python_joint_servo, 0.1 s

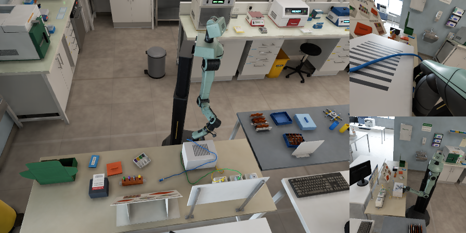R joints 71 -5 117 -41 -100 96, 73 -415 49, 4 -31 -95, -99 -12 0, 0, tips 18 44 127, 26 70 130, 8 54 76, -13 52 67. Torso joints 711. Base. Camera -33 -1465 1571, -6 66 -75, 99 16 6
arm.servo_j([1.247, -0.089, 2.048, -0.707, -1.754, 1.675])
arm.gripper.move(0.000)
arm.move_thumb(0.018, 0.044, 0.127)
arm.move_index(0.026, 0.070, 0.130)
arm.move_middle(0.008, 0.054, 0.076)
arm.move_ring(-0.013, 0.052, 0.067)
torso.move(0.711)
base.move(0.000, 0.000, 0.000)

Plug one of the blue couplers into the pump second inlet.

arm.servo_j([1.242, -0.065, 2.023, -0.708, -1.755, 1.670])
arm.move_thumb(0.025, 0.061, 0.119)
arm.move_index(0.028, 0.052, 0.120)
